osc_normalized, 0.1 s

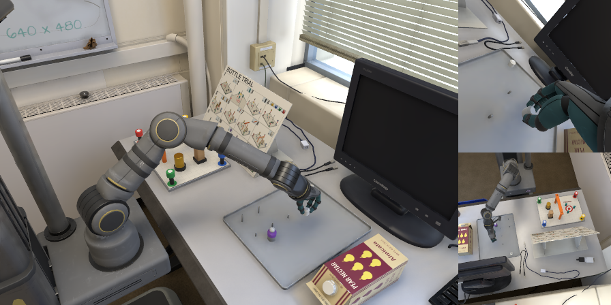R 586 -197 802, 1 0 -100, 100 -7 1, 12, tips 13 26 104, 20 51 105, 5 51 105. Base. Camera 18 -670 1541, 43 68 -60, 84 -54 -1

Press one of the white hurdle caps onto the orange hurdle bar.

[-0.064, 0.136, 0.040, 0.001, 0.009, 0.092, 1.00, 0.000, 0.000, 0.000, 0.000, 0.000, 0.000, 0.000, 0.000, 0.000, 0.000, 0.000, 0.000]
